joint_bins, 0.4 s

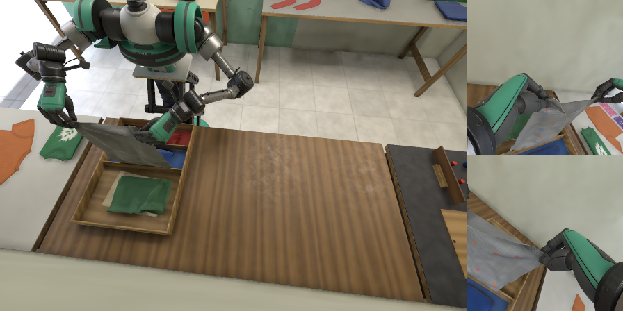R joints 74 43 -50 118 46 -91 50, 518 -112 380, 23 2 -97, 96 14 23, 0, tips 16 44 124, 23 52 126, 6 47 126, -13 47 122, -28 49 109. L joints 31 48 -16 114 81 -47 52, 518 112 364, 5 -91 -41, -100 -1 -9, 0, tips 13 -44 125, 21 -53 126, 9 -53 128, -12 -47 122, -27 -49 110. Torso joints 317. Base. Camera 890 482 962, -48 -5 -88, -11 99 1

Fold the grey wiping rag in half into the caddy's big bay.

125 122 124 107 122 144 119 0 128 128 128 128 128 128 128 128 128 128 128 128 128 128 128 139 116 118 106 123 130 119 0 128 128 128 128 128 128 128 128 128 128 128 128 128 128 128 128 128 128 128
